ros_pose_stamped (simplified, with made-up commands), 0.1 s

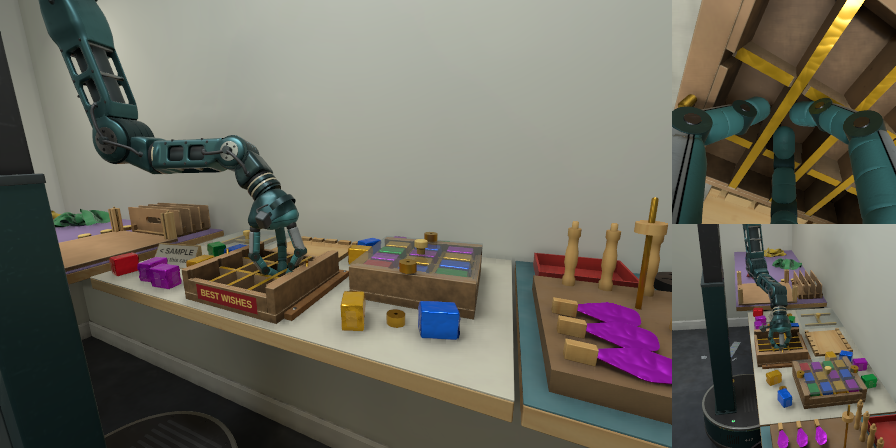R 157 -410 45, 1 -5 -100, 5 100 -5, 17, tips 0 -22 152, 12 7 151, -12 7 151. Base. Camera -318 -777 261, 87 44 -21, 44 -90 -4
pose: {position: {x: 0.1570, y: -0.4100, z: 0.0446}, orientation: {x: 0.025, y: 0.999, z: -0.023, w: 0.004}}
gripper: {position: 0.0170}
thumb: {thumb_x: 0.0000, thumb_y: -0.0219, thumb_z: 0.1523}
index: {index_x: 0.0124, index_y: 0.0072, index_z: 0.1509}
middle: {middle_x: -0.0122, middle_y: 0.0071, middle_z: 0.1506}
base: {forward: 0.0000, left: 0.0000, turn_left: 0.000}

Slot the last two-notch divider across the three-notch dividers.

pose: {position: {x: 0.1566, y: -0.4097, z: 0.0450}, orientation: {x: 0.025, y: 0.999, z: -0.023, w: 0.004}}
gripper: {position: 0.0231}
thumb: {thumb_x: 0.0000, thumb_y: -0.0198, thumb_z: 0.1523}
index: {index_x: 0.0177, index_y: 0.0105, index_z: 0.1520}
middle: {middle_x: -0.0155, middle_y: 0.0089, middle_z: 0.1518}
